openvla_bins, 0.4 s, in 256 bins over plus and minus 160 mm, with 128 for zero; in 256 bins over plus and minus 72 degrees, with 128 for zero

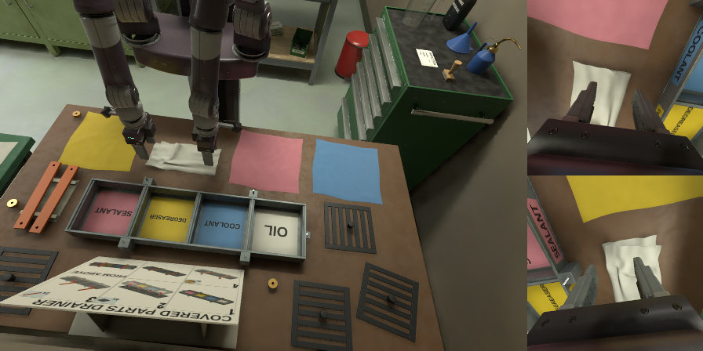R -384 -91 878, -8 53 84, 9 -84 54, 57. L -176 -70 884, -9 53 84, -8 84 -54, 56. Base. Camera 812, 8 -53 -85

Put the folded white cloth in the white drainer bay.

121 108 129 128 128 128 154 140 109 128 128 128 128 152 128 128 128
